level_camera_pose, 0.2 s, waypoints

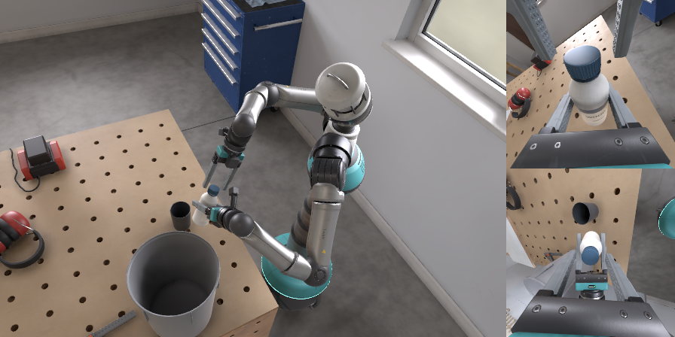R -45 945 746, -34 90 -29, 88 41 25, 58. L -82 1032 733, -54 51 67, 83 43 34, 54. Camera 2094, 6 75 66, 100 -8 0
R489736436466590471588541525058 L479758433446551567583543534054

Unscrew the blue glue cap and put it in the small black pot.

R488739436466589470587542526006 L479758433446551567583543534045
